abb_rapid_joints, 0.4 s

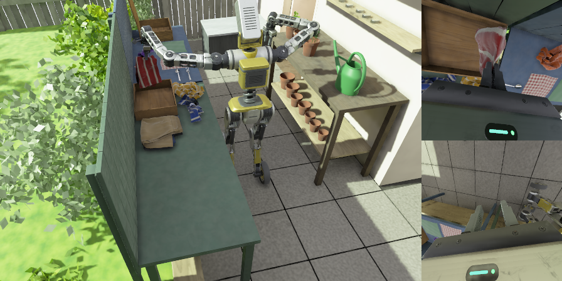R joints 135 63 -111 123 -76 89 -53, 385 -251 1135, 26 -1 -97, -91 -34 -24, 40. L joints 119 82 -95 60 74 -103 66, 363 674 1123, 10 17 -98, 99 1 10, 4. Torso joints 439. Base. Camera -1727 569 2112, 74 -12 -66, -19 -98 -3
T_ROB_R: MoveAbsJ [135.3,63.2,-111.2,122.6,-75.8,88.5,-53.2], vmax, fine, tool0;
T_ROB_R: g_MoveTo 40.1;
T_ROB_L: MoveAbsJ [118.9,81.9,-95.3,60.3,74.5,-103.1,65.6], vmax, fine, tool0;
T_ROB_L: g_MoveTo 3.7;
Set_torso [439.3];
Set_base [0.0,0.0,0.0];

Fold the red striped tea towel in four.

T_ROB_L: MoveAbsJ [112.8,84.0,-96.7,60.6,78.9,-96.2,66.1], vmax, fine, tool0;
T_ROB_L: g_MoveTo 6.1;
Set_base [-0.1,0.0,0.0];
